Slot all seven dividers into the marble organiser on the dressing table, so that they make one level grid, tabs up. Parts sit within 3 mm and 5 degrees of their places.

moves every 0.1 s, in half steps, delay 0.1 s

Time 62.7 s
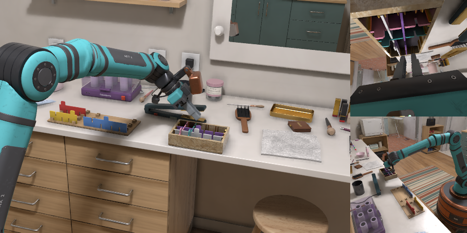C523 R529645587569572496506500600014

R457500517500446500500
R450500517502448500500
R442500519502446500500
R436500518502446500500
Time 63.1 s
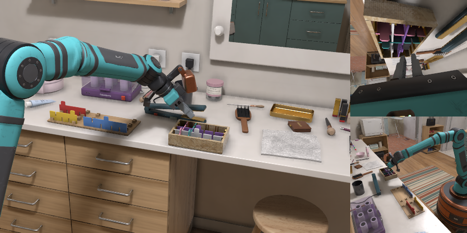C523 R522645590568572516477500597014

R428500520502446500500
R422500522502448501500
R416500522500448500500
R414500522500448500500
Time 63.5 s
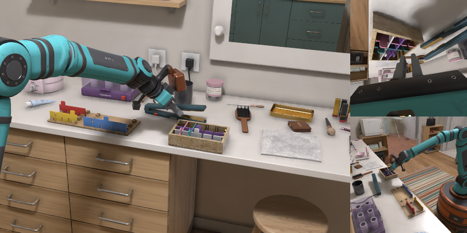C523 R512645593562572533453500588014

R412500521500446500500
R411500522502446501500
R410500521502446501500
R410500521501446501500
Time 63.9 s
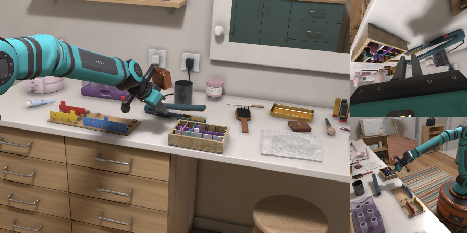C523 R496645597548572551427500568014

R409500520501446501500
R408500520501446502500
R409500519501448502500
R407500520500448500500
